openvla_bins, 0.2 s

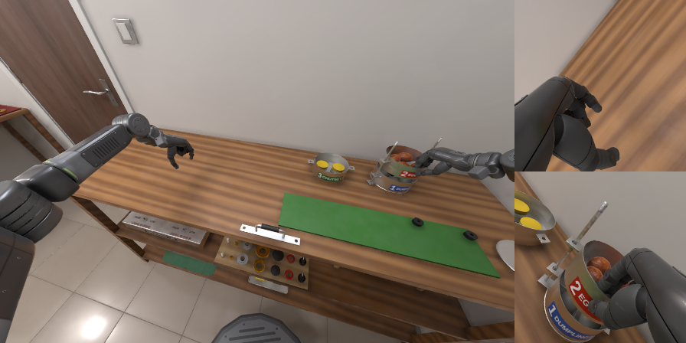R 572 -2 614, -10 50 86, -28 -85 45, 0, tips 15 38 124, 21 51 126, 5 48 122, -13 48 122, -27 56 109. L -295 -41 690, -1 73 68, -57 55 -60, 35, tips 15 -12 124, 15 -81 125, 6 -43 74, -10 -40 66, -21 -39 60. Base. Head -6 39. Camera 539, 0 -73 -68

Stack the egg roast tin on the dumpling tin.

128 137 137 128 128 129 0 128 128 128 128 128 128 128 128 128 128 128 128 128 128 128 128 128 128 128 128 128 94 128 128 128 128 128 128 128 128 128 128 128 128 128 128 128 128 128 128 128 128
